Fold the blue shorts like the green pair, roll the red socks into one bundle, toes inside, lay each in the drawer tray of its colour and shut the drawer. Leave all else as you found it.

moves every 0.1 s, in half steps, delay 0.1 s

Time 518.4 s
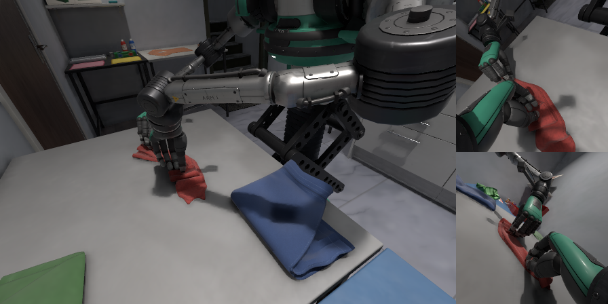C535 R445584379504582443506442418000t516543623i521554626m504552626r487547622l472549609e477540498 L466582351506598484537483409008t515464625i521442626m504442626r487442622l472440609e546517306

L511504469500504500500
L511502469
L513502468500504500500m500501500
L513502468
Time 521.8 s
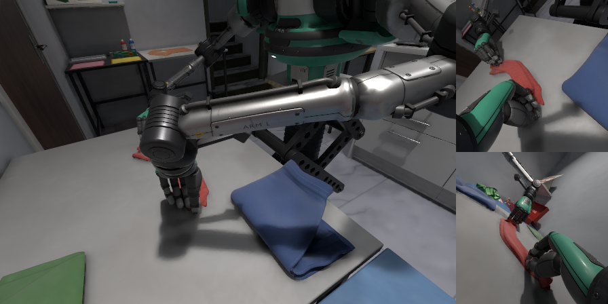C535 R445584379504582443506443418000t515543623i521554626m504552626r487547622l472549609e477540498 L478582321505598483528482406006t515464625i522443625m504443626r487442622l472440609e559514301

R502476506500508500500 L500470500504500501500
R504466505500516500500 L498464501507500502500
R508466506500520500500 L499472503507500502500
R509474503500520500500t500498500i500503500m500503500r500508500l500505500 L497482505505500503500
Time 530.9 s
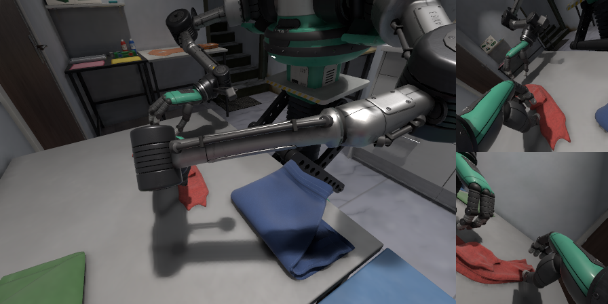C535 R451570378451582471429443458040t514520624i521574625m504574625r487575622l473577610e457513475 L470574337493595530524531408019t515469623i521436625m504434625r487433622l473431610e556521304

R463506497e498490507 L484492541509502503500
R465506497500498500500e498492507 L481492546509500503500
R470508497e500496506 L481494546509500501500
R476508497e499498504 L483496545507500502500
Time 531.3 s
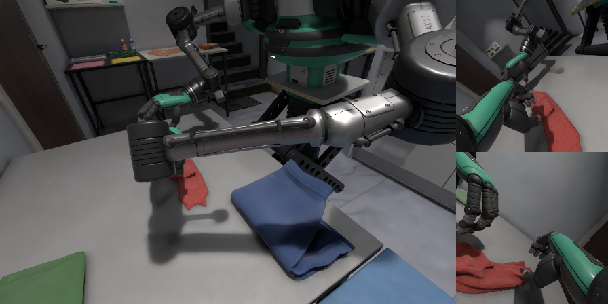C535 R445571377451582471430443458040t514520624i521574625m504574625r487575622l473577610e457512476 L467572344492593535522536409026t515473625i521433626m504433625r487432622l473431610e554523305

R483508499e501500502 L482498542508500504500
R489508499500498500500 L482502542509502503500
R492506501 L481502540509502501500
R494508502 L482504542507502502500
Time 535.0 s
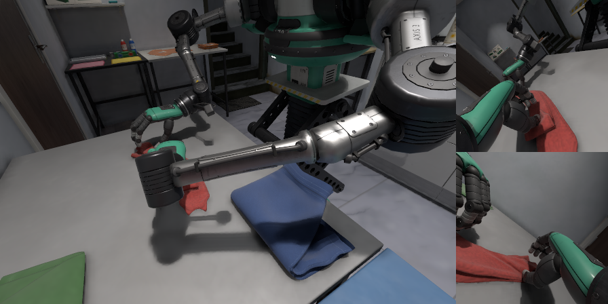C535 R438580377452582469431443456039t515520624i521574625m504574625r487575622l473577610e457515476 L468581343491592538522540411025t515472624i521433626m504433625r487432622l473431610e554527307

L512502467495498497500
Rt500487501 L513504468t500508501
L513504468496500499500
L512504471495500497500
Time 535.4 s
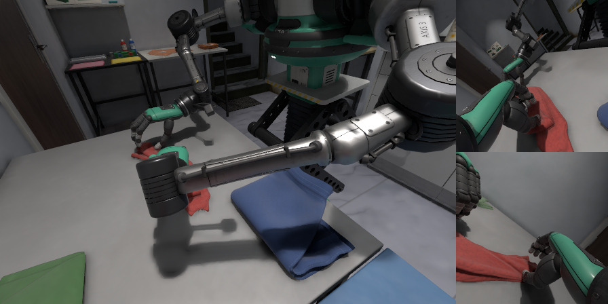C535 R438580377452582469431443456040t515520624i521574625m504574625r487575622l473577610e457515476 L470581338491593536523537410025t515473624i521433626m504433625r487432622l473431610e555526306

Rt499487501 L510504474495500497500
L508504479496498499500e504490494
L505504482t501508501
L503504489
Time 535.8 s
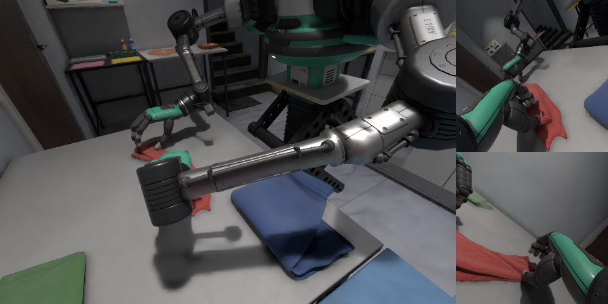C535 R438580377452582469431443457040t515519624i521574625m504574625r487575622l473577610e457515476 L472581332491594533523534409026t515473624i521433626m504433625r487432622l473431610e557524305

hold
hold
L501498497
L501490496502500499500
L499482496504500501500
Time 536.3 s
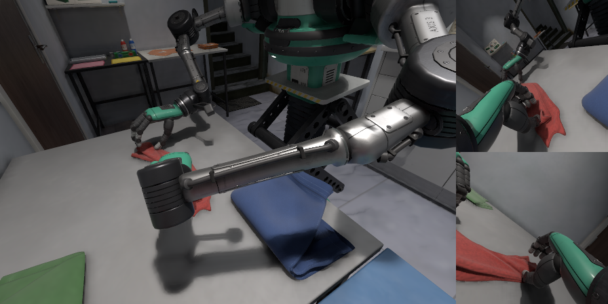C535 R438580377452582469431443457040t515520624i521574625m504574625r487575622l473577610e457515476 L472581332491594533524534409026t515473624i521433626m504433625r487432622l473431610e557524304

L498474501507500502500
L496472508507500502500t500499500
L496476514507500502500t500494499
Rt499487500 L494484515506500500500
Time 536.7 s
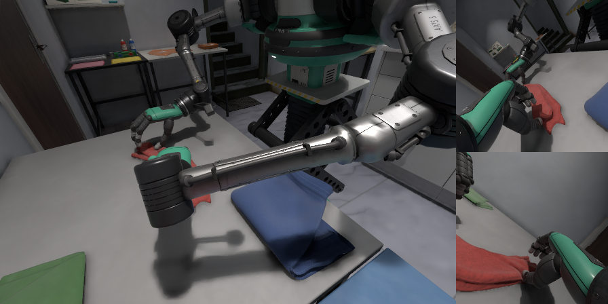C535 R438580377452582469431443456040t515519624i521574625m504574625r487575622l473577610e457515476 L472576332490593536523537410032t516480625i521433626m504433625r487432622l473431610e558523304

L495490512t499496499
L495494510t499498500
hold
hold
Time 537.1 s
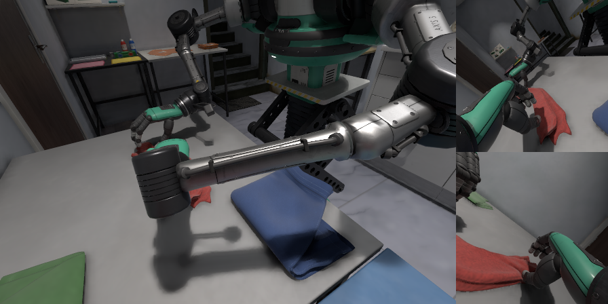C535 R438580377452582469431443456040t515519624i521574625m504574625r487575622l473577610e457515476 L471574335490592539523540411026t515474624i521433626m504433625r487432622l473431610e558523304

hold
R501508502 L500500500498500501500t500502500i500497499m500497500r500498500l500497500
R501506502 L501502502496500499500t500506500i500494499m500494500r500494500l500494500
R501502502 L501502504493498498500i500495500
R503500503 L500502506489496497500
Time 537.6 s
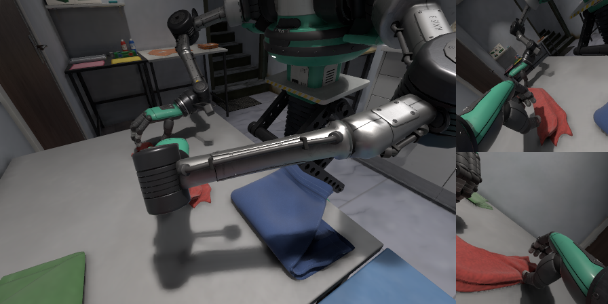C535 R438580377452582470430443456041t515518624i521574625m504574625r487575622l473577610e457515476 L471574335491592537523538411034t515477624i521429625m504429625r487428622l473426610e558523304

R503494503t500489501 L501502508486496496500
R504492501t500491501 L501504510484496495500
R504488501t500494501 L502506508484494495500
R504486501t500498500 L502506506484494497500
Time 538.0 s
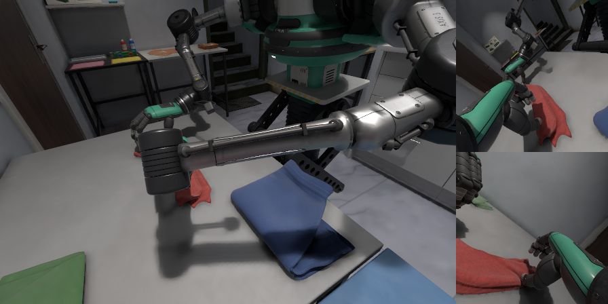C535 R438579377452582470430443456048t514511625i521574625m504574625r487575622l473577610e457514476 L472575337493596527527528408037t515479624i521427626m504427625r487426622l473425610e560521303

R504484501t501501500 L502506506484496497500e502482493
R506484500t501506500 L502506506484496497500
R511484501t501508499 L503506503486496496500
R519482500498498501500t500508499e498490501 L503508501488496495500
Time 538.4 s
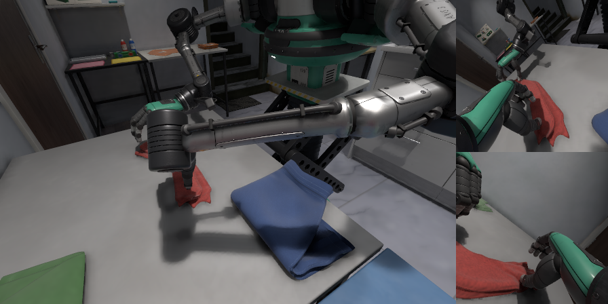C535 R439576377452582470430443456046t515513625i521574625m504574625r487575622l473577610e457513477 L472577337494599516531517407037t515479624i521427626m504427625r487426622l473425610e560518301

R534480500e497490499 L503508501490496495500
R542480501500498500500e498494494 L503510501491498497500
R549482501 L504512501491498497500
R549484503500498500500 L503512501491498497500
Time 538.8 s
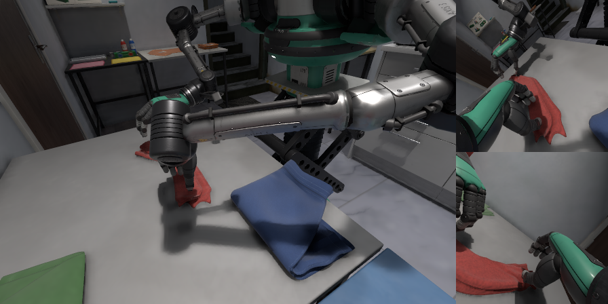C535 R445572377452582469431443456040t515519624i521574625m504574625r487575622l473577610e457512477 L472578337497599510533510406037t515479624i521427626m504427625r487426622l473425610e560517301

R549486503500498500500 L500512500493498498500
R545490502500498500500 L500514500493498498500
R539492502500498500500e500502487 L500514500
R532494502 L501512502
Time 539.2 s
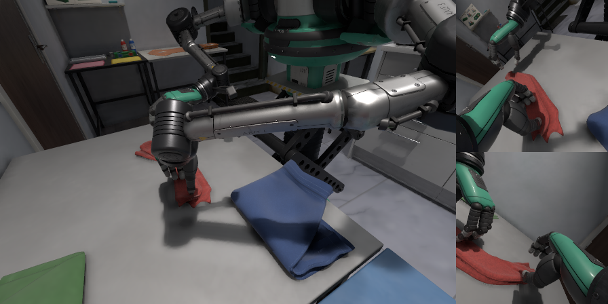C535 R455569378452582468432443455040t515519624i521574625m504574625r487575622l473577610e457513475 L473581337499600503535504406037t515479624i521427626m504427625r487426622l473425610e559518302

R526496502500498500500 L501510502
R517498501
R511500501 L500504500
hold
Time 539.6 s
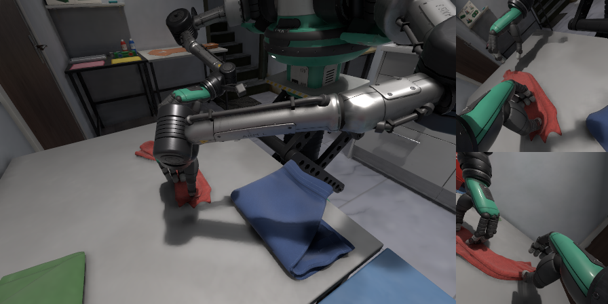C535 R460568378453582467432443454040t515519624i521574625m504574625r487575622l473577610e457514474 L473583337499600503535503406038t515479624i521427626m504427625r487426622l473425610e559518302

hold
hold
Lt500494500i500506500m500505500r500506500l500503500
hold
Li500506500m500505500r500506500l500503500
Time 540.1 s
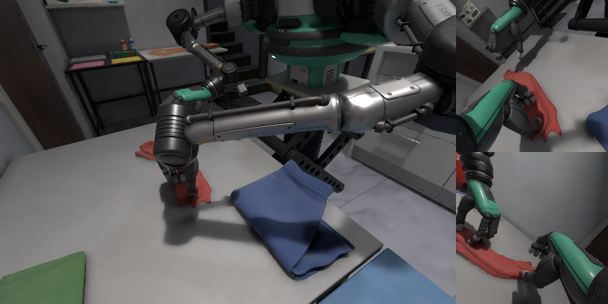C535 R460569378453582467432443454040t515519624i521574625m504574625r487575622l473577610e457514474 L473583337499600503535503406033t515477624i521430626m504429625r487430622l473426610e559518302

Lt500495500i500506500m500505500r500506500l500504500
Lt500496500i500506500m500505500r500506500
Lt500496500i500506500m500505500r500506500l500504500
Lt500495500i500506500m500505500r500506499l500505500
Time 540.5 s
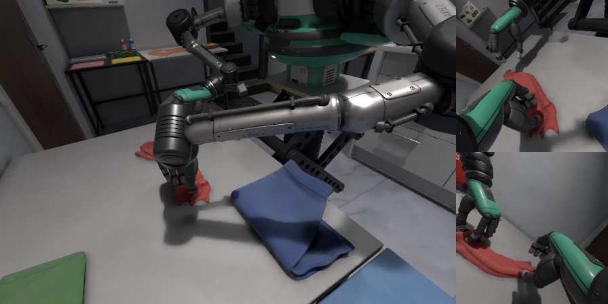C535 R460569378453582467432443454040t515519624i521574625m504574625r487575622l473577610e457514474 L473583337499600503535503406020t515472624i521438626m504436625r487438622l473431610e559518302

Lt500495500i500507500m500505500r500506499l500505500
Lt500495500i500507499m500505500r500506500l500506500
Lt501494500i500508499m500505500r500505500l500506500
Lt501494500i500507499m500505500r500505500l500506500
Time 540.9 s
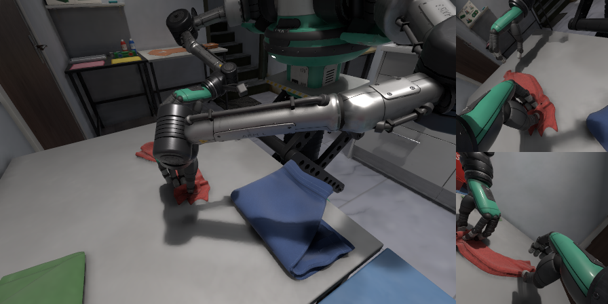C535 R460569378453582467432443454040t515519624i521574625m504574625r487575622l473577610e457514474 L473583337499600503535503406009t514468625i521446626m504442625r487445622l473439610e559518302

Lt501493500i500506499m500505500r500505500l500506500
Lt501492499i500507498m500505500r500505500l500506499
Lt501497499m500506500r500505500l500506499
Li499502499m500506499l500506500
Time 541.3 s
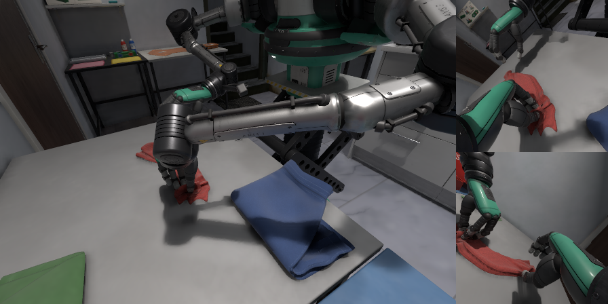C535 R460569378453582467432443454040t515519624i521574625m504574625r487575622l473577610e457514474 L473583337499600503535503406004t514466626i522449626m504447626r487451622l473446609e559518302

Lt501494498i499502499m500502499l500505500
Lt502481494i499508497m501503497
Lt503470489i498515494m501506496
Lt505463483i498519491m501509495
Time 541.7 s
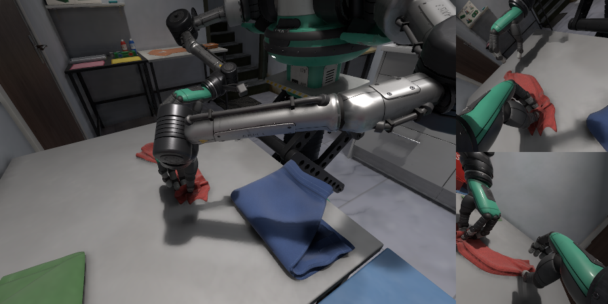C535 R460569378453582467432443454040t515519624i521574625m504574625r487575622l473577610e457514474 L473583337499600503535503406003t514465625i521448626m504448626r487453622l472451609e559518302

Li499520491
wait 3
Lm500510495
hold
hold
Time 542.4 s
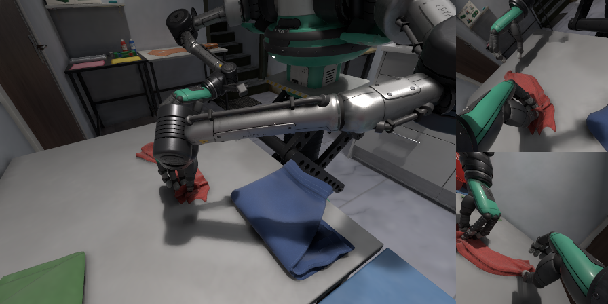C535 R460569378453582467432443454040t515519624i521574625m504574625r487575622l473577610e457514474 L473583337499600503535503406001t514463625i521448626m504448625r487453622l473451609e559518302

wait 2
L503500501502500499500
L503494501504500501500
L502488499509500503500
L501482497512500505500
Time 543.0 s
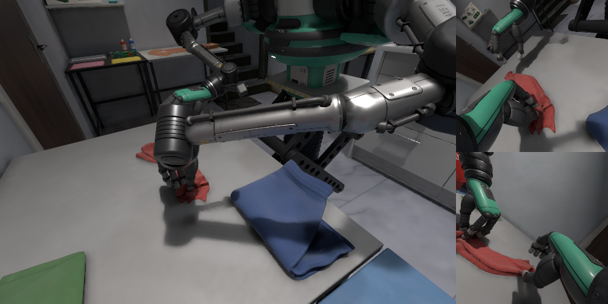C535 R460569378453582467432443454040t515519624i521574625m504574625r487575622l473577610e457514474 L473582337498600505535505407000t514463625i521448626m503448625r487453622l473451609e559518302

L501480497515500506500
L500480500517500507500
L500482500519500506500
L500482500519500506500
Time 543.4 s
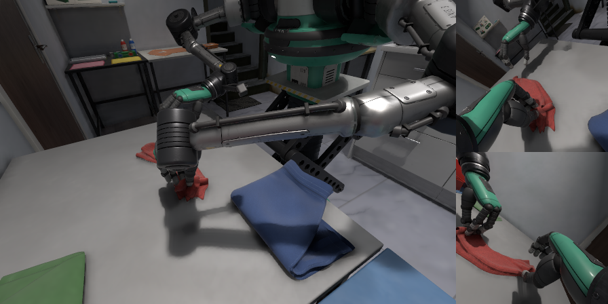C535 R460569378453582467432443454040t515519624i521574625m504574625r487575622l473577610e457514474 L473578337493598518535519408000t514463625i521447626m503448625r487453622l473451609e562519301

L502484499517500507500
L502486499517500507500
L500488500519500506500
L500490500519500506500
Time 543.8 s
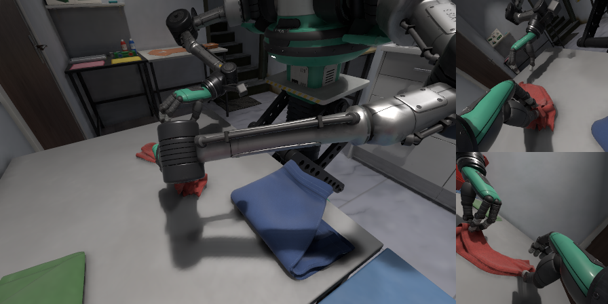C535 R460569378453582467432443454040t515519624i521574625m504574625r487575622l473577610e457514474 L473575337489595528534530411000t514463625i521447626m503448626r487453622l473451609e564520301

L500492500516500505500
L500494500514500504500
L500496500509500503500
L501498502508500504500
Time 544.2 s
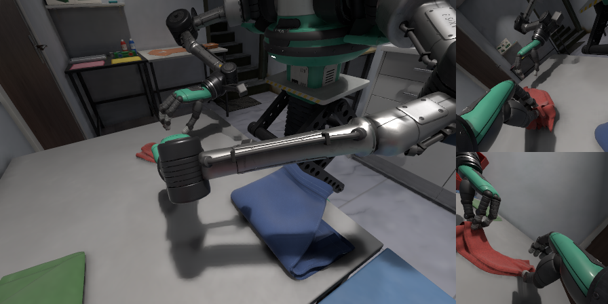C535 R460569378453582468432443454040t515519624i521574625m504574625r487575622l473577610e457514474 L472573338486591539532542415000t514462625i521447626m503448626r487453622l473451609e565523302

L501500502
hold
hold
L499500498502500499500
L501502497
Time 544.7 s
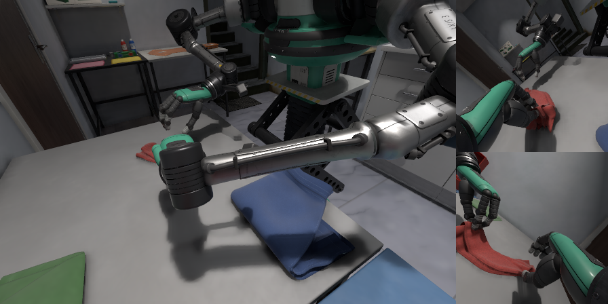C535 R460569378453582468432443454040t515519624i521574625m504574625r487575622l473577610e457514474 L472573338485590541532543416000t514462624i521447626m503448626r487453622l473451609e565523302

L503502495504500501500
L504504492505500503500
L505506490508500504500
L505508488508500504500
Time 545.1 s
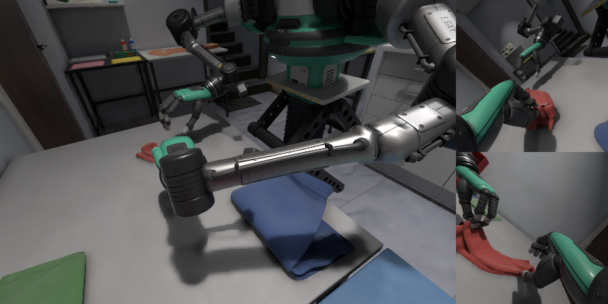C535 R460569378453582467432443454040t515519624i521574625m504574625r487575622l473577610e457514474 L473574337484589543531546417000t514462624i521447626m503448626r487453622l473451609e565524303

L504508486508500504500
L506508485507500502500e496502501
L508510485509500501500e496502501
L507510483509500503500
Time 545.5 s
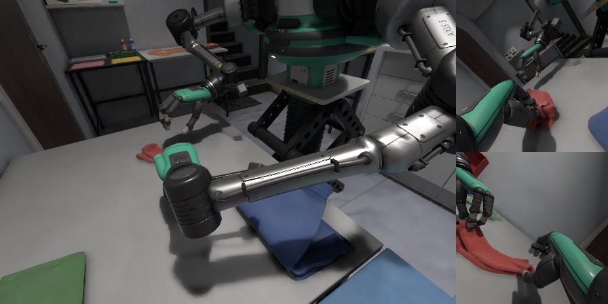C535 R460569378453582468432443454040t515519624i521574625m504574625r487575622l473577610e457514474 L474575334482586548530551420000t514462624i521447626m503448626r487453622l473451609e565525303

L508512485508500504500
L507512483507500502500
L507512483507500502500
L505512484507500502500
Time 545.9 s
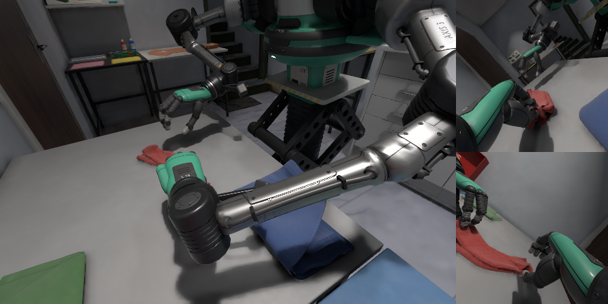C535 R460569378453582468432443454040t515519624i521574625m504574625r487575622l473577610e457514474 L475577331480582553529557423000t514462624i521447626m503448626r487453622l473451609e564527304

L507512483505500503500
L507512483504500501500
L505510484503500501500e494514508
L504508486503502501500e494516508
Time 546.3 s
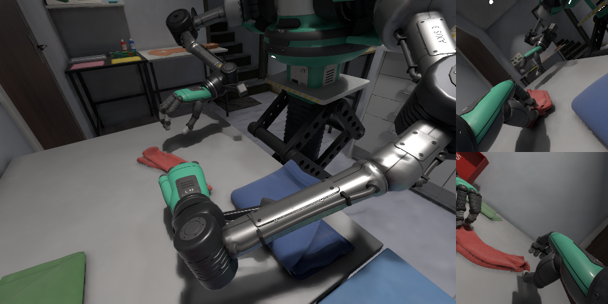C535 R460569378453582467432443454040t515519624i521574625m504574625r487575622l473577610e457514474 L476580328479580556529560425000t514462624i521447626m503447626r487453622l473451609e564529305

L505506490
L504506492502500499500
hold
hold
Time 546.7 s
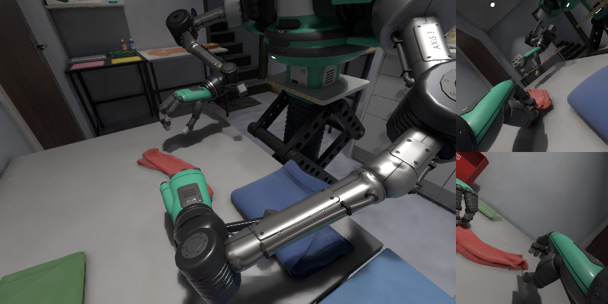C535 R460569378453582467432443454040t515519624i521574625m504574625r487575622l473577610e457514474 L477581326479579557528561426000t514462624i521447627m503447626r487453622l473451609e563531306

hold
L500500500493500498500t504471486i498518492m502508495r500498500l499498501
L500500500488500495500t502488494i500504497m501497498r500493500l498492501
L500498500479500492500t500508499i498488499m501489499r500484501l499482501
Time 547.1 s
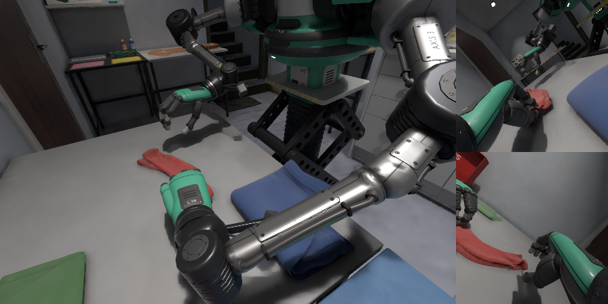C535 R460569378453582468432443454040t515519624i521574625m504574625r487575622l473577610e457514474 L477581325480581555528559424000t516462624i526448626m504446626r487452622l472450610e563530306

L500498500472500490500t499516501i495482500m500485500r500483500l500480500
L498496501467500490500t500519501i497483499m500485500r501488500l501487499
L500496500467500490500t500511501i499491500m500492500r501491499l501493499
L500498500467500488500t500508501r500493500l501496499
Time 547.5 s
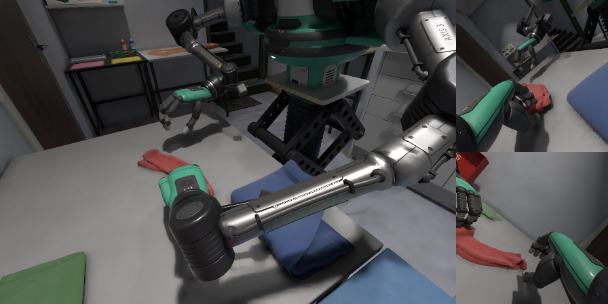C535 R460569378453582467432443454040t515519624i521574625m504574625r487575622l473577610e457514474 L477581325486591539532541415030t515474624i521430625m504430625r488434622l472430610e566525303

L500498500468500487500i500501500
L498496501469500489500t500504500i500501500
L500496500469500489500t501500500e498474492
L500494500472500490500t500498500
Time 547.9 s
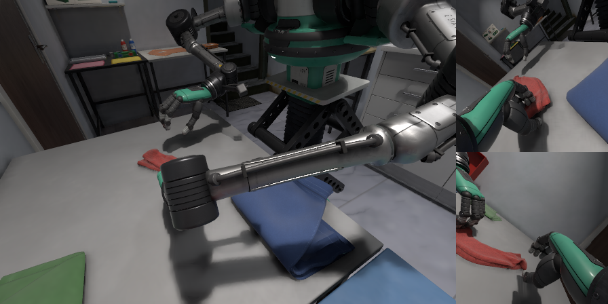C535 R460569378453582468432443454040t515519624i521574625m504574625r487575622l473577610e457514474 L477581324493598517534518408037t515480624i521429625m504429625r487429622l473427609e566521301

L501494502474500492500
L501496502481500494500t500498500
L500498500488500495500
L500498500495500497500
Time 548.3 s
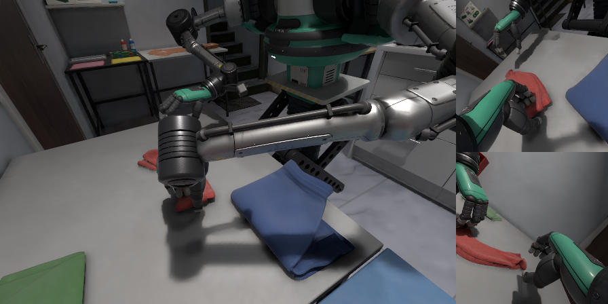C535 R460569378453582467432443454040t515519624i521574625m504574625r487575622l473577610e457514474 L478581324499600501535501406034t515478625i521429625m504429625r487428622l473426609e564518301

hold
hold
hold
L500494500
L501486502
